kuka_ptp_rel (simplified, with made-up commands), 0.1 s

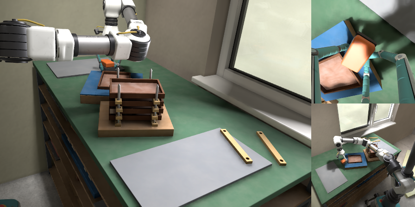R joints 85 74 -57 85 -95 114 -109, 511 -483 857, -14 1 -99, 46 -88 -7, 35, tips 0 -44 198, 6 13 194, -3 13 193. Torso joints 192. Base. Camera -739 -484 1290, 88 -17 -44, -15 -99 8

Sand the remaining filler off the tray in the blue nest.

PTP_REL {A1 -0.22, A2 1.01, A3 -0.18, A4 1.32, A5 0.69, A6 -0.35, A7 0.49}
GRIP(19.8)
